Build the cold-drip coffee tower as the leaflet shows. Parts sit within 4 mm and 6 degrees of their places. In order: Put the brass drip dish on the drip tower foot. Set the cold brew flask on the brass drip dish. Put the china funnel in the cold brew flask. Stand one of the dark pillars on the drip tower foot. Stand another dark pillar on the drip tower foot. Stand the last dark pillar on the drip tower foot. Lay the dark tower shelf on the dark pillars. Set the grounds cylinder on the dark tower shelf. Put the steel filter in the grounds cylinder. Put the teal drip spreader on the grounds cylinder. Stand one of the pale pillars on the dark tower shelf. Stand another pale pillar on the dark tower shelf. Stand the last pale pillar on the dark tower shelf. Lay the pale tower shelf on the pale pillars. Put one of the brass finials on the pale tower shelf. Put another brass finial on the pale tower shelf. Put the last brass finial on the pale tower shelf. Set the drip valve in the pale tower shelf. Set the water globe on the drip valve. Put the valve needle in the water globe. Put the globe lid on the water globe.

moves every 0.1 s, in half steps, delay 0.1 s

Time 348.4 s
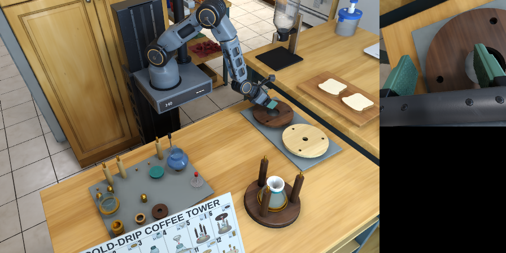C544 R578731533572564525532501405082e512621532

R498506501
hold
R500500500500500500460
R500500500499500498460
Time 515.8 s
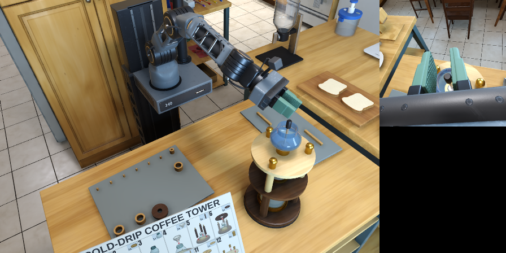C544 R559633401571534438434501425023e483616505

R491404502
R486416501
R478430505502502499500
R469448507503504500540
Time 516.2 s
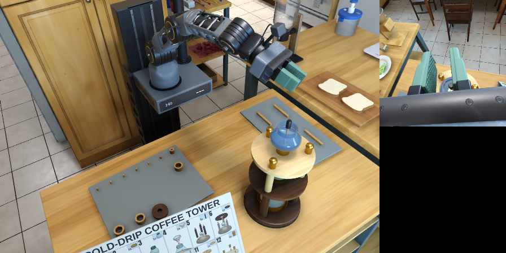C544 R558609402571534438434501425023e484620502

R462464511501504502540
R458478512501502502540
R450494515501504502540
R442510517
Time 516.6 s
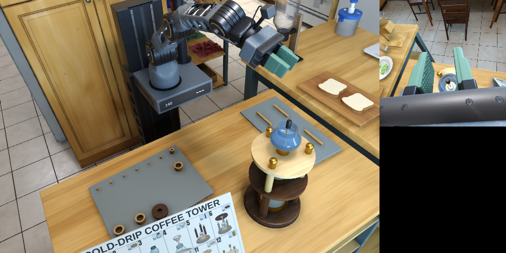C544 R552602403569536437432501426031e481616504

R431528520501506502500
R424542521503506503500
R420556522503506503500
R414564522503506503500
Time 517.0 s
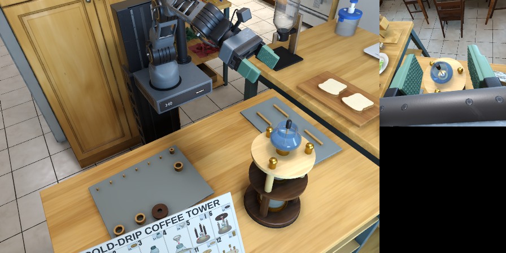C544 R537606408566537435430501429067e471604516

R413570517504508505500
R415572513504508505500
R415574508505508503500
R413572502504506502500
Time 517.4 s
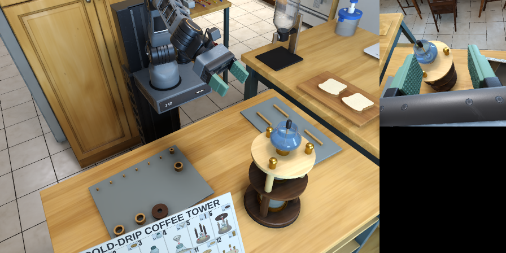C544 R519620411562539432426501433067e463598526

R414570493503506503500
R417570488503506503500
R419572481503508503500
R417572475503508503500
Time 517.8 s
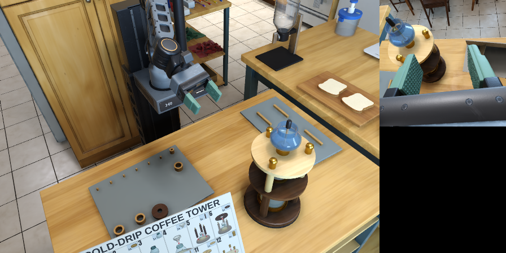C544 R502634411558542430423501436067e459597527

R416572468504508505500
R417570462504506502500
R419570458504506502500
R419570458503508503500
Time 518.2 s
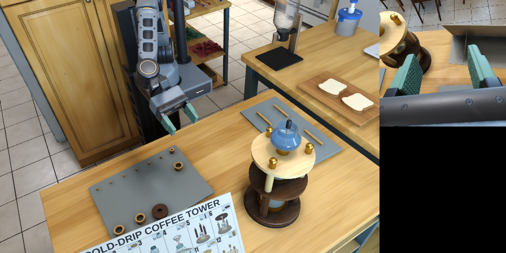C544 R484649405554544428420501440067e455600520

R424572462503508503500
R429576465503508503500
R440582469503506500500
R451588475503506500500
